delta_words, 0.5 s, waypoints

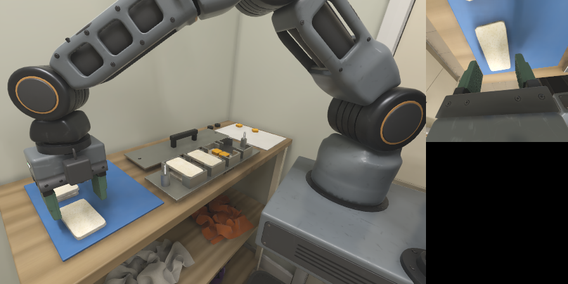R -223 247 288, 0 100 0, 64 0 76, 61. Base. Camera 1164, 3 38 92, 100 -7 0

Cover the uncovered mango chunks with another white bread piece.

R left 5 down 40 away 6 ccw 2 B500500500
